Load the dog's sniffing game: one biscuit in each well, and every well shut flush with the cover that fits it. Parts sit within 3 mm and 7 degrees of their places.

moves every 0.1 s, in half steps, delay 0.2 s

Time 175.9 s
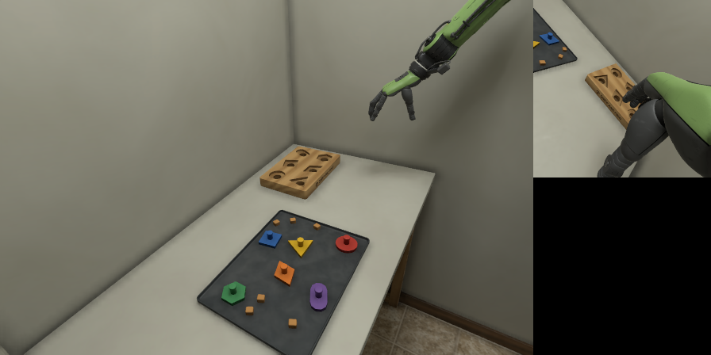C531 R598589481500600500403500523096t515488623i521606624m504606625r487607622e660485453

hold
Rm500498500
Ri498500500m500481499r500489501
Ri496500500m500456485r500458494
Ri495500500m502446462r502437467
Rm502461457r503451448
Ri498500500m502484470r502480459
Rr501497481
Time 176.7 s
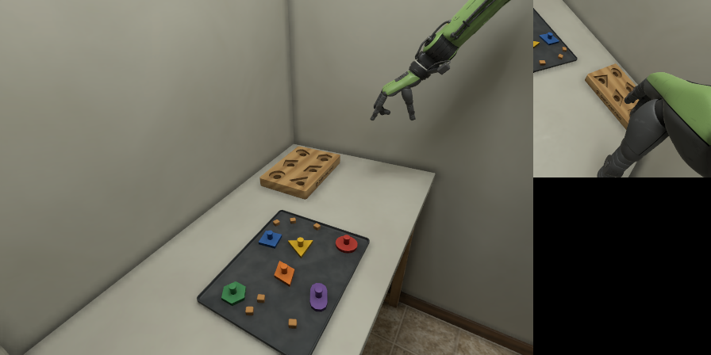C531 R598589481500600500403500523076t515488623i517605624m505552598r489549601e660485453

Rm500499494r500499493
Rt500501500i500499500m500500496r500500494
R497500492501496502500t500509501i500491501m500500497r500501496
R492502481505490504500t500514501i500488501
R483504463507484507500t500515501i500485501
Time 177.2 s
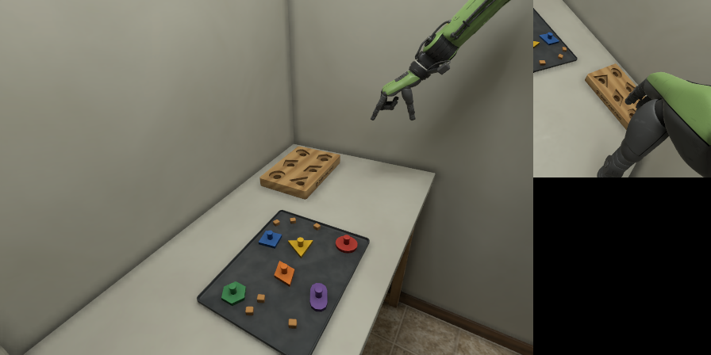C531 R598589481500600500403500523070t515489623i515604624m506544575r490540567e660485453

R476506446513478511500t500513500i500486500
R471512432517476517500t500513500i500487500
R465516420521478522500t500513500i500488500
R463520414525484524500t500512500i500488500
R461526415525490521500t500510500i500488500
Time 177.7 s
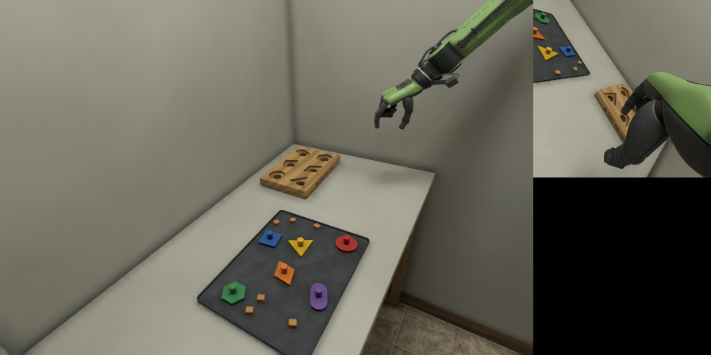C531 R591591468488599511401488504036t515511624i515581625m506544574r490540566e667492450

R461530415526494519500t500509500i500495500
R459534416524498513500t500502500i500496500
R459540419522502506500t500503500
R458544421521502502500i500497499
R460552423520500493500t500507498i500493498m500500498r500500498
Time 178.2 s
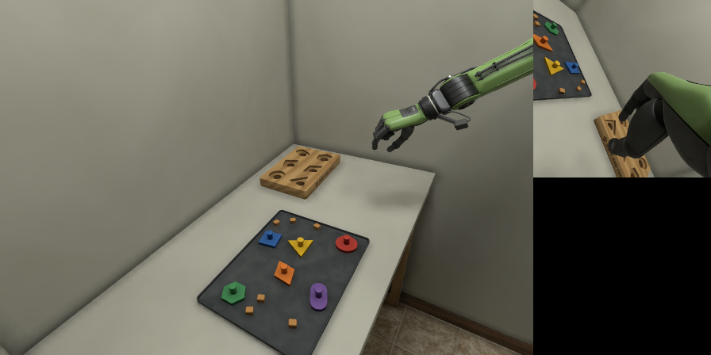C531 R580599446472591532404472494018t515524624i516569625m506544574r490540566e681524431

R462562426518498484500t500502500i500499500m501500500r500499500
R467572437515496480500t500504499i500497500m500500499r500500499
R473580448511496475500t500498501i499503501m500500501r500500501
R482574464506496474500
R492560479500498480500
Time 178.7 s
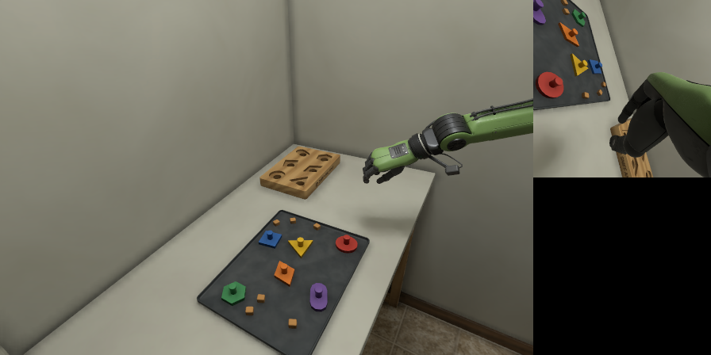C531 R569616428482587546402485489010t515529624i516564625m506544573r490540565e672552399

R497540490499500488500
hold
hold
hold
R502500499
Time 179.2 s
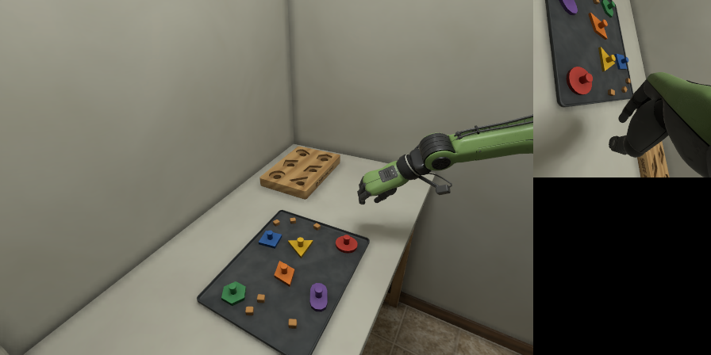C531 R567627424492588547401498488014t515527625i515567625m506544574r490540566e661558390

B500500499
B500500491
B500500478
B500500463
R503500500 B500500450
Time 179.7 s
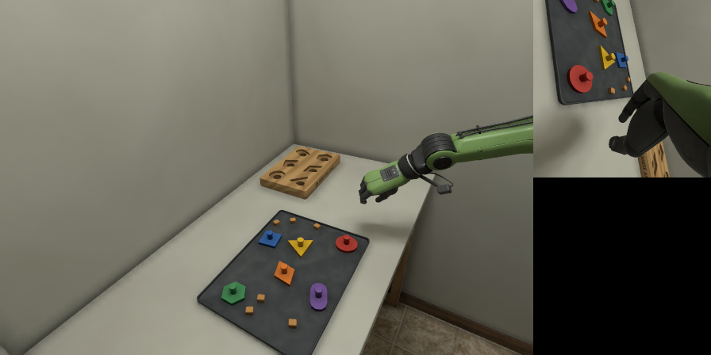C531 R570627426494588547400498491014t515527625i515567625m506544574r490540566e663558390

B500500440
R503500500 B500500433
B500500429
B500500427
B500500430
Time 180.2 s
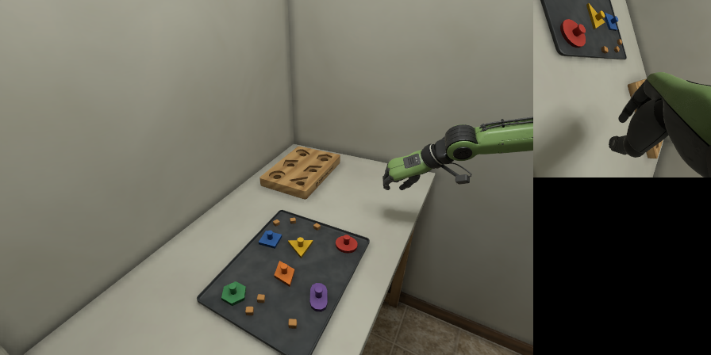C531 R593627440503588548401498511014t515527625i515567625m506544574r490540566e675558386

B500500436
B500500444
B500500455
B500500468
R498500501 B500500482
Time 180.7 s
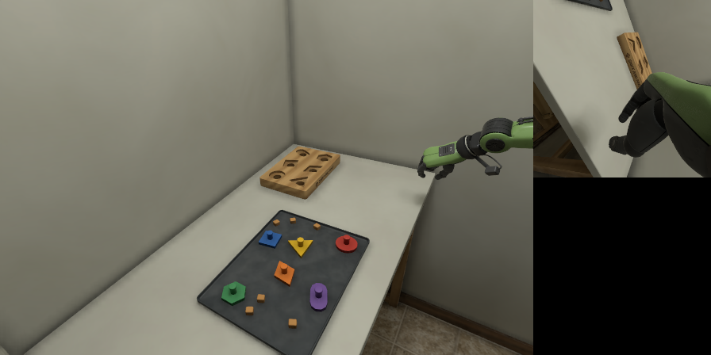C531 R623627451515588546406498535014t515526625i515567625m506544574r490540566e689558378

B503500494
R496500501 B511500500
R496500501 B524500502
R495502503499500498500 B538500501
B549500501
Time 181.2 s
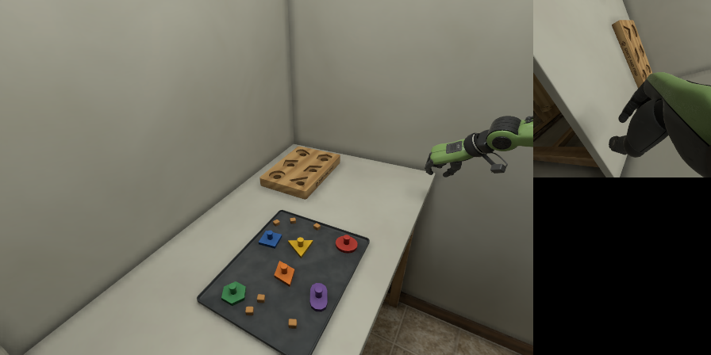C531 R627627453517588545408497539014t515526625i515567625m506544574r490540566e691558377

B556500500
B560500500
B561500500
B559500500
B554500500
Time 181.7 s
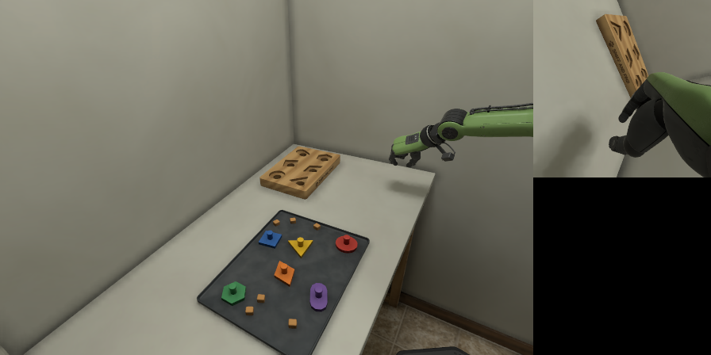C531 R605627474517588545408498539014t515526625i515567625m506544574r490540566e671558395

B545500500
B534500500
B521500500
hold
B500500506
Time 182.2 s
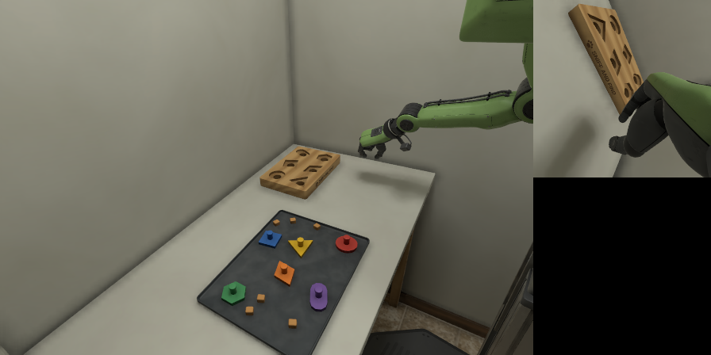C531 R586627492518588544408499539014t515526625i515567625m506544574r490540566e650558415

B499500517
B500500530
B500500540
R494502502 B500500549
B500500557
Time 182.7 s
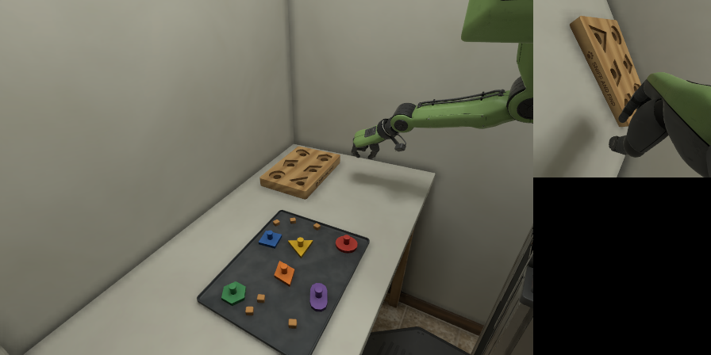C531 R579627489514588546406498533014t515526625i515567625m506544574r490540566e648558417

R500498497 B500500565
R499498498 B500500571
B500500574
B500500577
B500500578
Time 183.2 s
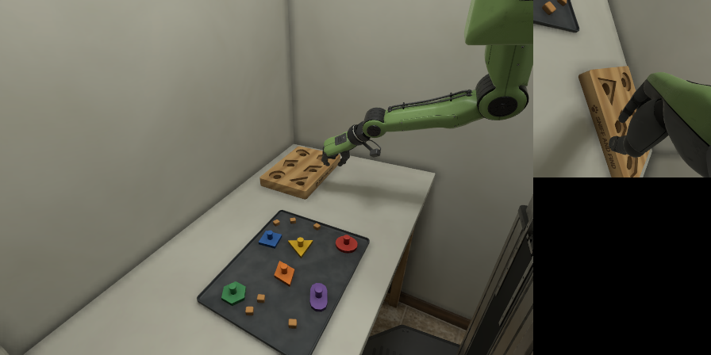C531 R549627479503588548400498510014t515526625i515567625m506544574r490540566e635558424

B500500577
B500500574
B500500570
B500500564
B500500557
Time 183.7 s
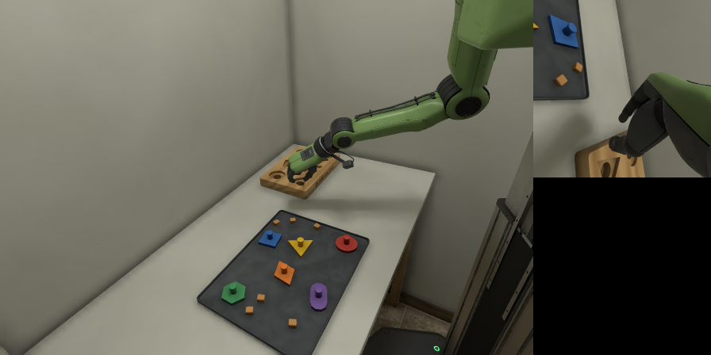C531 R518627457489588547402498481014t515526625i515567625m506544574r490540566e616558429

B500500548
B500500538
R503500500 B500500528
B500500517
R502500503
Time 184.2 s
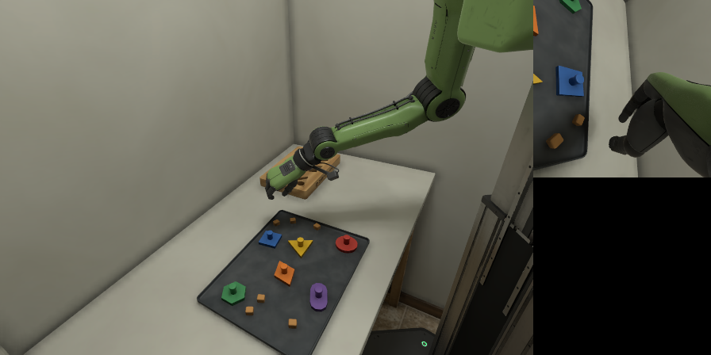C531 R502627438481588544407498463014t515526625i515567625m506544574r490540566e602558430

hold
hold
hold
hold
R499500498
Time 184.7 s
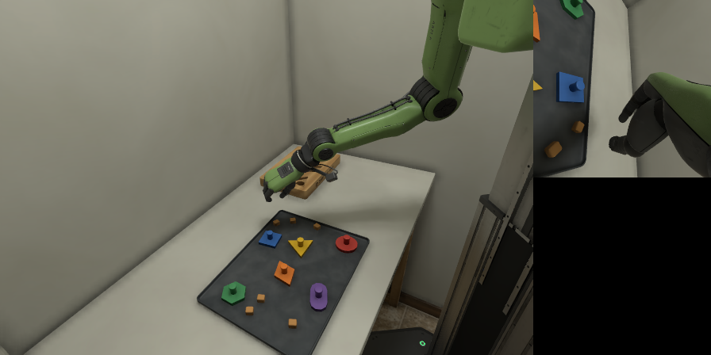C531 R501627437480588543408498461014t515526625i515567625m506544574r490540566e601558430

R495496493500498500500
R489490488
R491492491502498499500
hold
hold
R500500500
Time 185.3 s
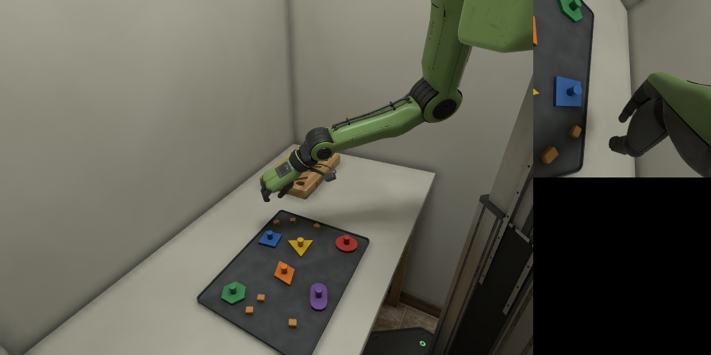C531 R500626435480588544408499460014t515526625i515567625m506544574r490540566e600559429

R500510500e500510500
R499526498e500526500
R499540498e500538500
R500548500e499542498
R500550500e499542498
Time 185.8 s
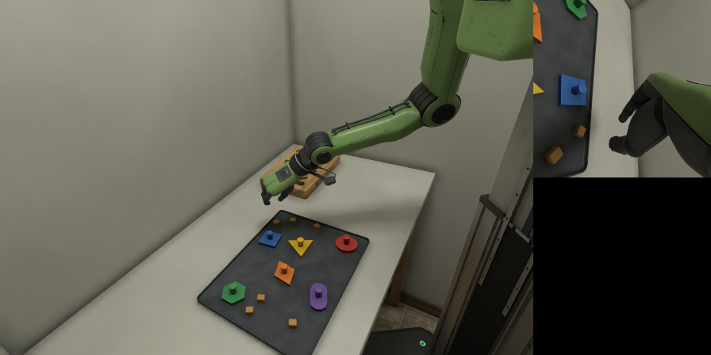C531 R500630435480588544408499460014t515526625i515567625m506544574r490540566e600561429

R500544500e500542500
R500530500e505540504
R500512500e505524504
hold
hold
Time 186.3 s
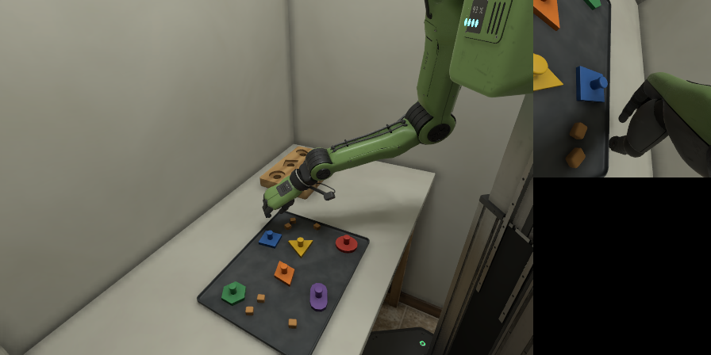C531 R500641435480588544408499460014t515526625i515567625m506544574r490540566e600573428

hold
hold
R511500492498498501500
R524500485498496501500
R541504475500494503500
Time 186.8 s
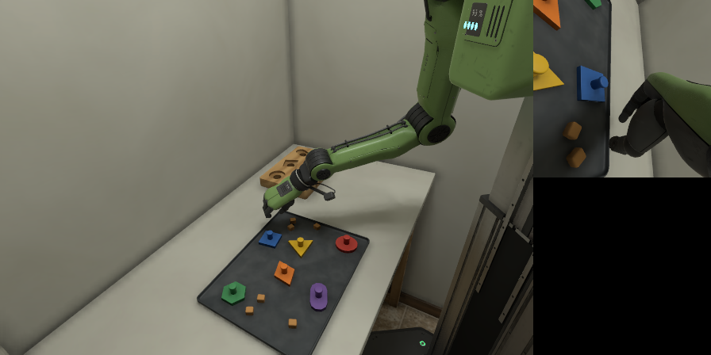C531 R500641435480588544409499460014t515526625i515567625m506544574r490540566e600574429

R548506471498492504500
R540522476497496500500
R523536484499498496500
R509536491500500493500
R500526497498502494500
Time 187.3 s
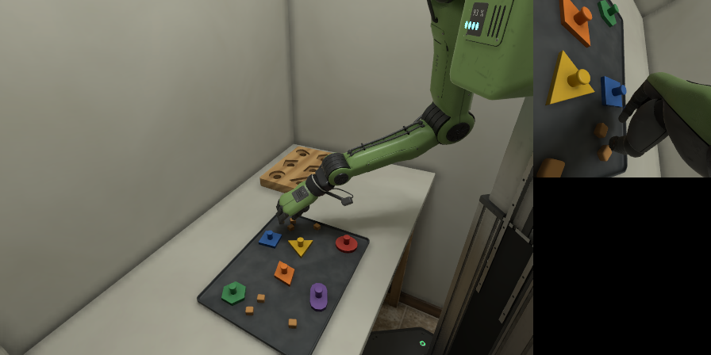C531 R510645429477588541411498455014t515526625i515567625m506544574r490540566e609573425

R500514500
hold
R502500499
Rt500505500i500496500
Rt500506500
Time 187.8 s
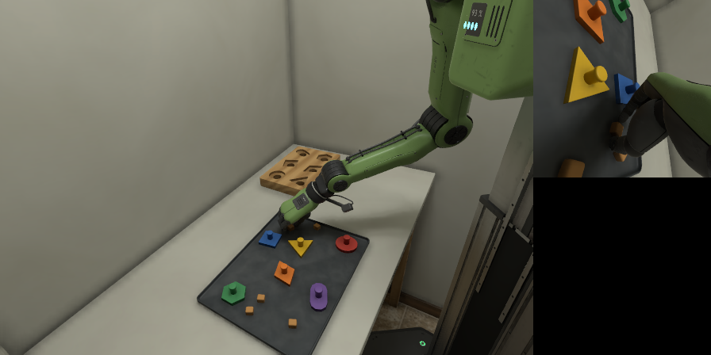C531 R511649428480589541410500456014t515526625i515567625m506544574r490540566e607574424

Rt500506500i500495500
Rt500505500i501495500
Rt500503500i500497500
Rt500504499i500496499
Rt501508497i501492497m500500497r500500498
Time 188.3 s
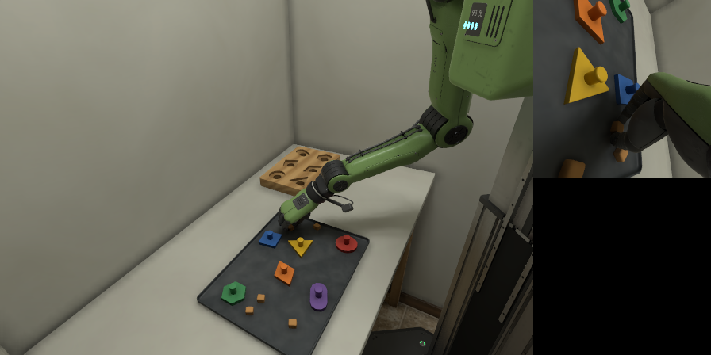C531 R511649428480589541410500456006t515532625i515563626m506544574r490540566e607574424

Rt501511496i502489496r500500497
Rm500500497r500500497
Rt501512497i502489497m500500497r500500497
Rm500500497r500500497
Rm500500497r500500497
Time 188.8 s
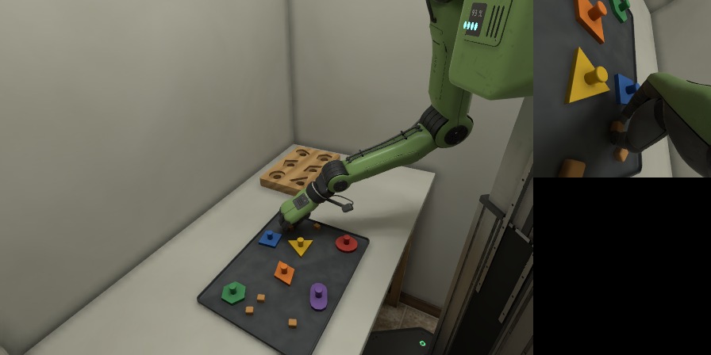C531 R511649428480589541410500456004t515533624i516561625m507544571r490540563e607574424

hold
R498498501500500500500m500500497r500501497
R500482503500500503500
R502466506500498507500m500500497r500501498
R509458533503500505500
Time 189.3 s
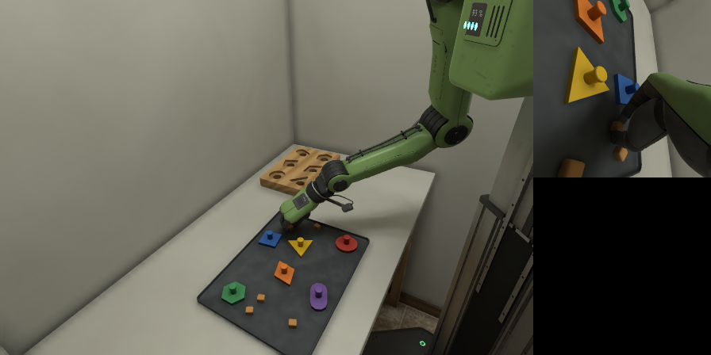C531 R511648428480589541410500456004t515534624i516562625m507544566r490541558e607574424

R512458565504506499500m500501498r500501499
R515466597504514495500
R516476619505520489500
R516484629507528485500
R517490630507532485500
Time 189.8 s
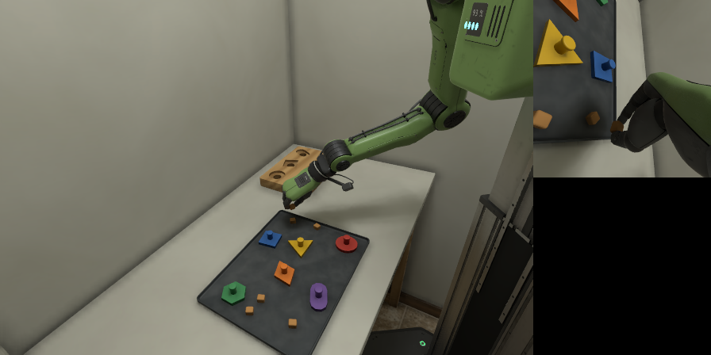C531 R515638448485588546407503464005t515534624i516562625m507545563r490542556e611566443

R516494632508536487500
R517496633509542489500
R517498633509546491500
R517498633508548494500
R516498632509550496500
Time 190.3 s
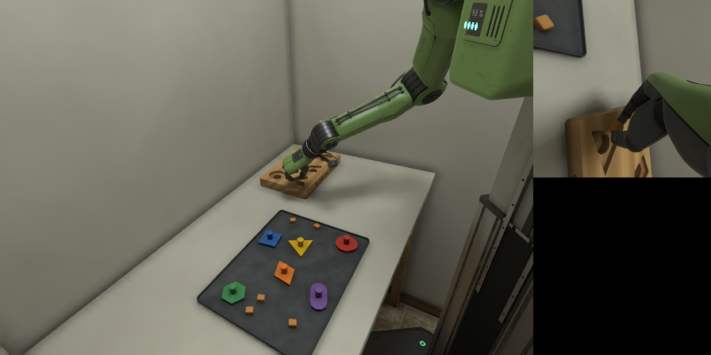C531 R521636481510585551401514496005t515534624i516562625m507545563r490542556e606558457

R516498629509552499500
R517500623507552503500
R515500617506550505500
R515500610504550509500
R515502603502548513500
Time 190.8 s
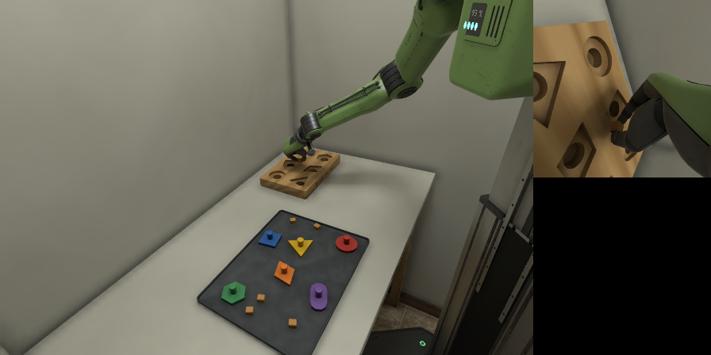C531 R526637515535582546411514543005t515534624i516562625m507545563r490542556e593555464

R515502583500538517500
R513502559498528518500
R510504537499518516500
R506504523499510513500
R504502509500504507500
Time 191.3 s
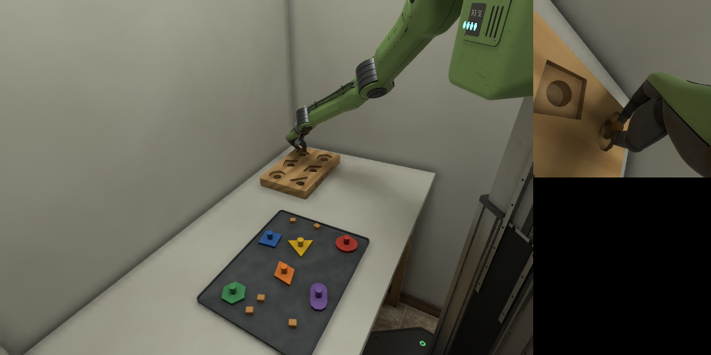C531 R530639537538587532431503573004t515534624i516562625m507545563r490542556e575553464

hold
R500498500500500500500
hold
R499500498
R499502498
R502510499500492500500
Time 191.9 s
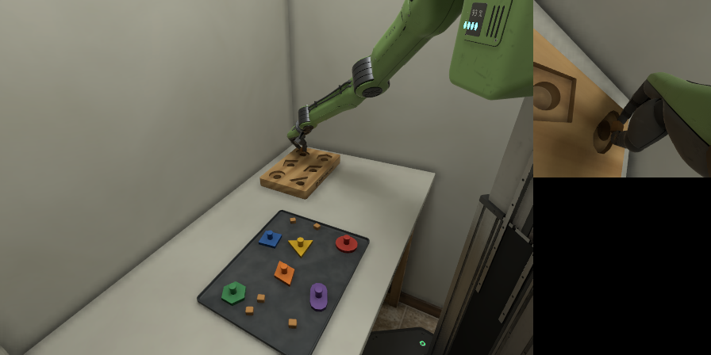C531 R531639539535589531434500575004t515534624i516562625m507545563r490542556e572552464

R502518499498486501500
R502518499500484503500
R502512499500486503500
R503508498501492502500
R502504499500496500500t502508497i501491497r500501499
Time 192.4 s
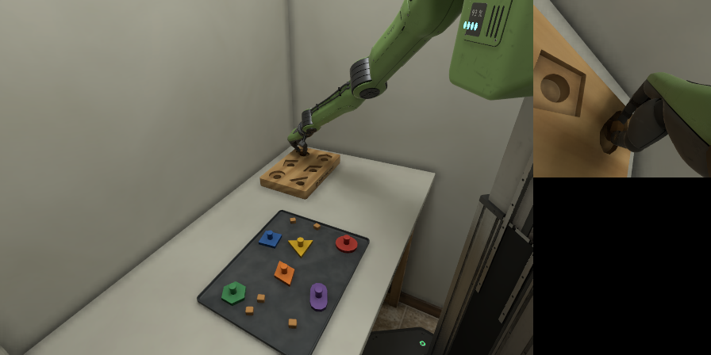C531 R531642539531589534427500568004t515534624i516562625m507545563r490542556e570553463

R500502500t500503499i500497499r500501500
Rt500499500i500501500r500499500
Rt499498500i500502500r500499501
Rt500497500i500503500
Rt500497500i500503500
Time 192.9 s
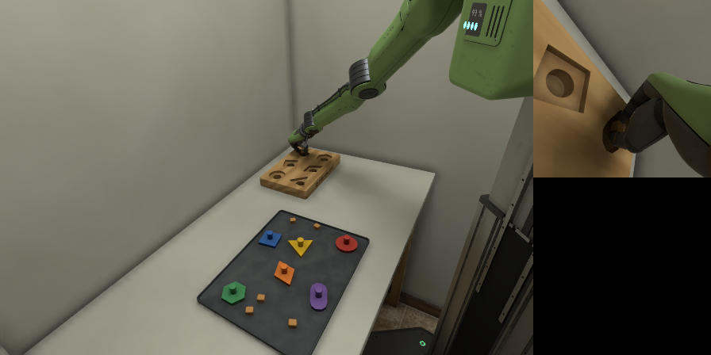C531 R531643539530589534425499566007t516532624i516563626m507545563r490542556e570553463

Rt500497500i500502500m500500502r500500501
Ri499500500m500499505r500499505
Ri500499500m500500506r500498506
Ri500499500r500499506
Rm499501504r500500504
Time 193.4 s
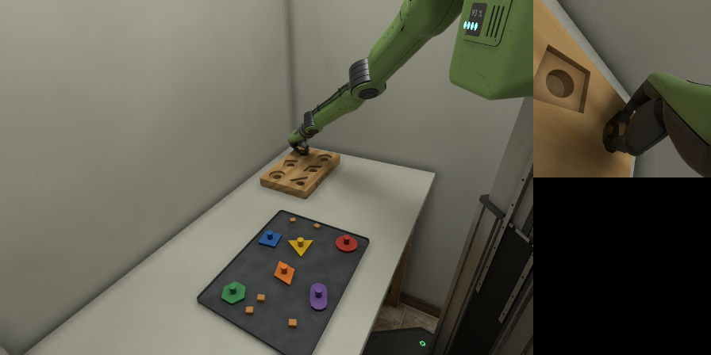C531 R531643539529589534425499566012t515529624i515566626m507544567r490541560e570553463

Rr500500503
hold
Rm500500502
R498494501501502494500
R497486500502502489500
R497478492504502485500m500499501
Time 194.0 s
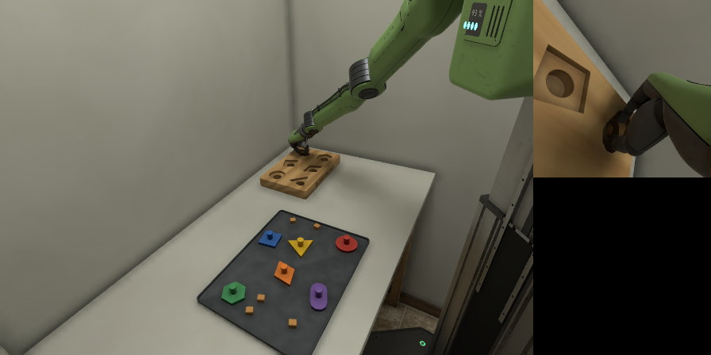C531 R531643539529589534425499566012t515528624i515566626m506545572r490540566e570553463

R500476483504500482500t500497500i500502500
R500480463504492485500m500499501
R501488440503484493500
R505492418498478504500
R507492399492474513500
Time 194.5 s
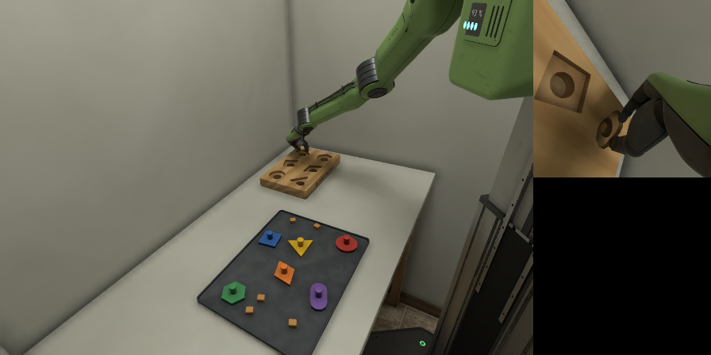C531 R531638535540583537424508565014t515526624i516567626m506544574r490540566e578553464

R508496381484474522500
R510498370474478526500
R509500365468482528500
R508500364463486527500
R508500364460490526500
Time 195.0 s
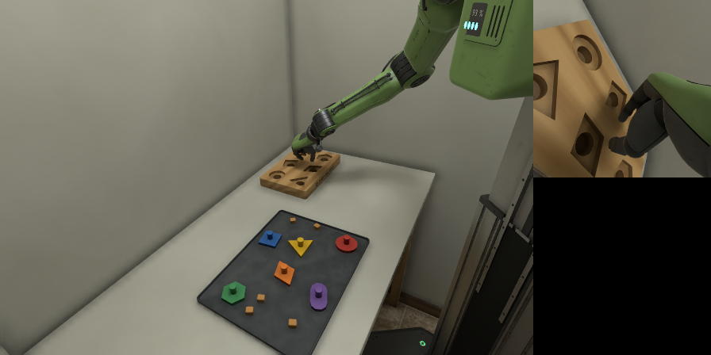C531 R532636507521591535412502547015t515525624i516567626m506544574r490540566e603548468

R509502365457496526500
R510502367454502525500
R510502370453506524500
R510504373455510523500
R510508377455514520500
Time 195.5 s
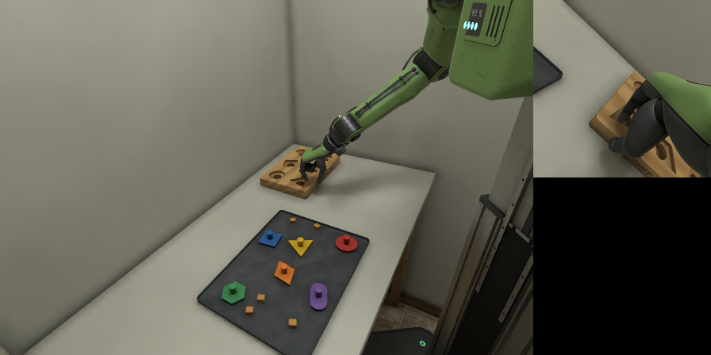C531 R533637470496600500409497541015t515525624i516567626m506544574r490540566e617546465

R509510395460516516500
R508512415468516513500
R504514440477514506500
R503514463485512503500
R503508483
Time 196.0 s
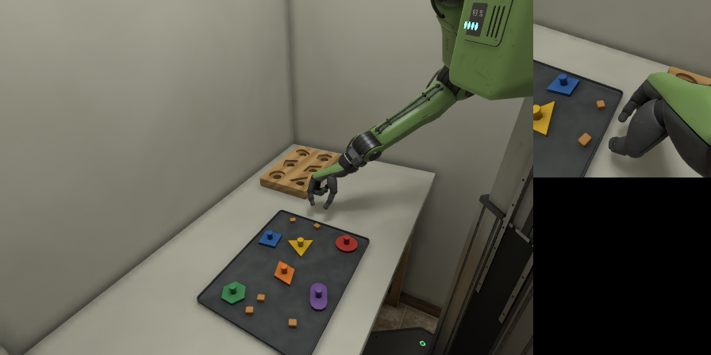C531 R534639438477591465415499553015t515525624i516567626m506544574r490540566e627555449

R504504495497502500500
hold
hold
hold
R500498500
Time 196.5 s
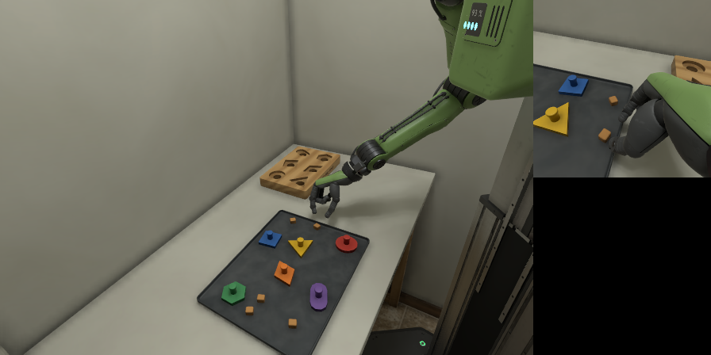C531 R535641433473588460419502558015t515525624i516567626m506544574r490540566e628558444

R495506493
R487520485500502500500
R483528480500504500500
R484530482500504497500
R488526487
R494518492
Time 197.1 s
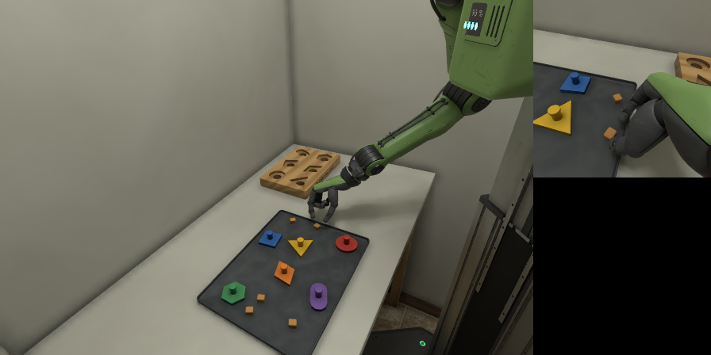C531 R532644431473588461420502559015t515525624i516567626m506544574r490540566e626561439

R499510498
R500504500
R500502500
hold
Rt500506500i500495500
